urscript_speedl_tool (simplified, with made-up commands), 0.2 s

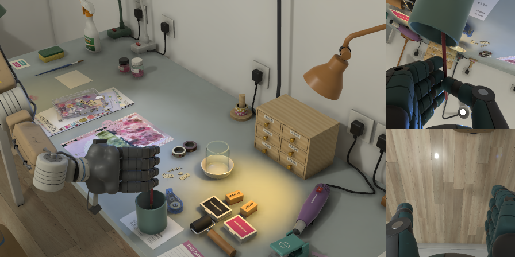R -671 848 641, 0 100 0, 79 0 62, 156, tips 0 -96 181, 43 93 184, 14 93 184, -14 93 184, -43 93 184. L -136 854 1099, 77 35 54, -64 35 69, 0, tips 0 -4 171, 43 -25 183, 14 -25 183, -14 -25 183, -43 -25 183. Camera 1765, -1 56 83, 100 1 0

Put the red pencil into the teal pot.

right: speedl(in_tool([0.000, 0.000, 0.000, 0.00, 0.00, 0.00]), a=5)
right: rq_move(0)
right: set_thumb([0.000, 0.000, 0.000])
right: set_index([0.000, 0.000, 0.000])
right: set_middle([0.000, 0.000, 0.000])
right: set_ring([0.000, 0.000, 0.000])
right: set_little([0.000, 0.000, 0.000])
left: speedl(in_tool([0.107, 0.004, 0.000, 0.00, 0.00, 0.00]), a=5)
left: rq_move(255)
left: set_thumb([0.000, 0.000, 0.000])
left: set_index([0.000, 0.000, 0.000])
left: set_middle([0.000, 0.000, 0.000])
left: set_ring([0.000, 0.000, 0.000])
left: set_little([0.000, 0.000, 0.000])
